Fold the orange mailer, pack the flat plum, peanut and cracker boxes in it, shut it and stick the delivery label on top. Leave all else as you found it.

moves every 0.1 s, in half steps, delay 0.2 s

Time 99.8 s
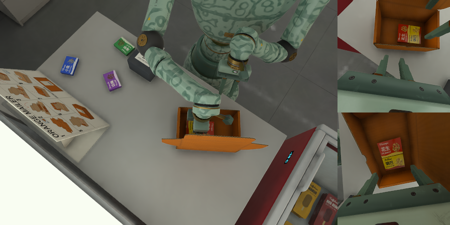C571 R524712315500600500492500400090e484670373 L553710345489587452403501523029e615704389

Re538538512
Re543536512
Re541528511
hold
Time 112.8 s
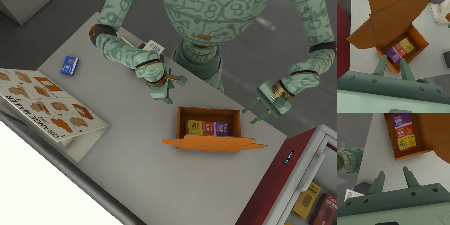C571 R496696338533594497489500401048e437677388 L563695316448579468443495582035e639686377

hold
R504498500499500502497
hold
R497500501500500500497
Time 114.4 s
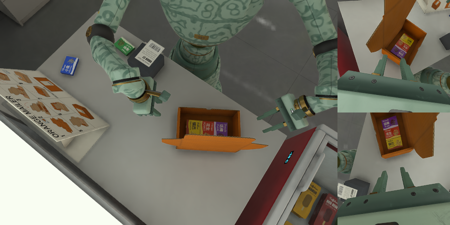C571 R487688318539592497491501400036e440669379 L581694306433573487477496597035e643680375

R504478420498500495500 L528486438493538506500
R527486435497500497500 L497486445496528505500
R535494458 L477492464497516501500
R532498478 L470496482
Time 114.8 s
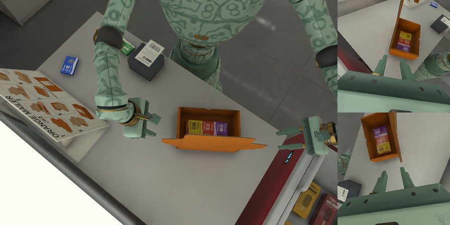C571 R487683302544590497492501400036e449661371 L589691294428569504504499600035e637673363

R518498492 L478498496
R507498498
R502498501500500500500
L500500500
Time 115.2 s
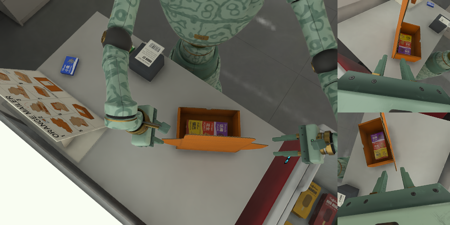C571 R492683298544590496491500400036e457657367 L584691290428569507509500600035e630669356

hold
R500502500 L499500502
R505512498502500501500 L500510504500498500500
R512524496503498499497 L499524508500496500497
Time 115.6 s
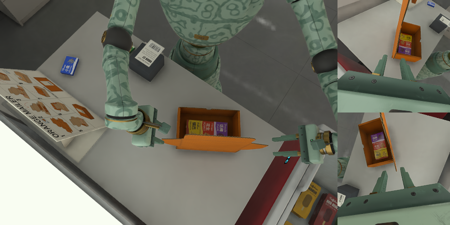C571 R492683298544590496491500400036e457657367 L584691290428569506509500600035e630669356

R520540497503498499500 L486536510500494500500
R524550498 L473542509
R522546500500500500497 L470536506
R515532499 L476524502
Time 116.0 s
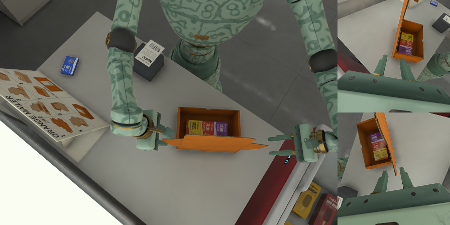C571 R496692297544590499493502400033e461659367 L581698292428569504506500600035e629675359

R508516501500500500497 L487512501
L495502502500500500497
hold
R500498500500500500497 L502498501500500500497
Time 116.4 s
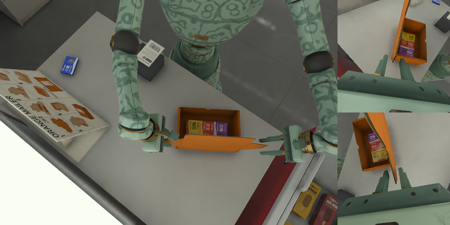C571 R498696297544590499493502400027e463661367 L577702292428569504506500600029e627677360

hold
R502498501500500500497 L500498500500500500497
L499498502
R499498502500500500497 L499498502500500500497
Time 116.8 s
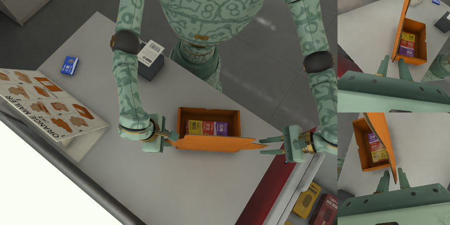C571 R498696296544590499493503400021e463661367 L578702292428569504506500600024e627677360

hold
R499500502500500500497 L499500502500500500497
hold
R500500500500500500497 L500498500500500500497
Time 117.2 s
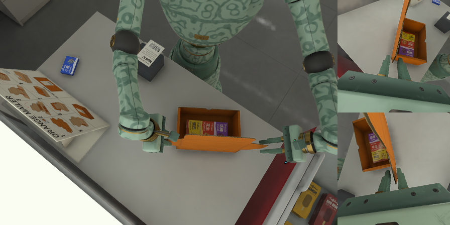C571 R498696297544590499493503400015e463661367 L578702292428569504506499600018e627677360

R500498500 L500498500
R500498500500500500497 L499498502500500500497
hold
R501498503500500500497 L502500501500500500497
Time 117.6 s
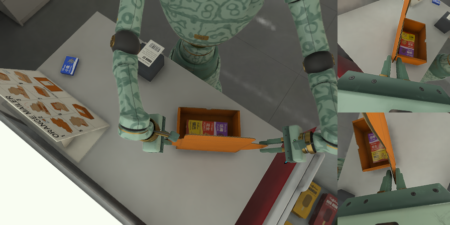C571 R498696296544590499493503400008e463660367 L577702292428569504506499600011e627677360

L502500501
L499498502500500500497
L499498502
hold
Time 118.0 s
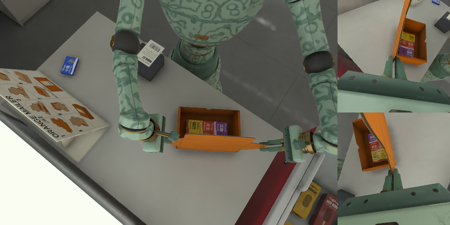C571 R498696297544590499493503400002e463661367 L578702292428569505506499600002e627677360

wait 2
L500498500498500499496
L497496501
hold
L497498501500500500508
